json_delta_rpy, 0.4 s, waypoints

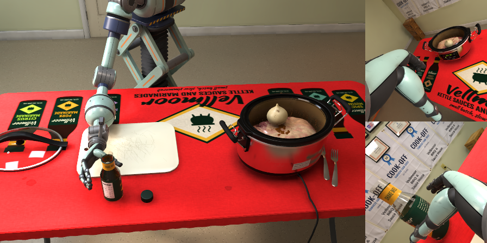R 507 -771 87, 99 -12 -6, -12 -99 1, 96, tips 15 -12 123, 21 106 124, 4 106 125, -13 107 122. L 382 -48 515, 0 0 -100, -100 0 0, 96, tips 15 12 123, 21 -106 124, 4 -106 125, -13 -107 122. Camera 1198 -1227 956, -48 61 -63, 77 64 2

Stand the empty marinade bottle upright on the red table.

{"right": {"position": {"x": -55.1, "y": 7.0, "z": 42.3}, "rotation": {"roll": -0.1, "pitch": -0.2, "yaw": 0.1}, "thumb": {"thumb_x": 0.1, "thumb_y": -0.1, "thumb_z": 0.0}, "index": {"index_x": -0.1, "index_y": 0.0, "index_z": 0.1}, "middle": {"middle_x": 0.1, "middle_y": 0.2, "middle_z": 0.0}, "ring": {"ring_x": -0.1, "ring_y": 0.0, "ring_z": 0.0}}, "left": {"position": {"x": -0.1, "y": 0.1, "z": 0.0}, "rotation": {"roll": -0.1, "pitch": -0.1, "yaw": 0.0}}}
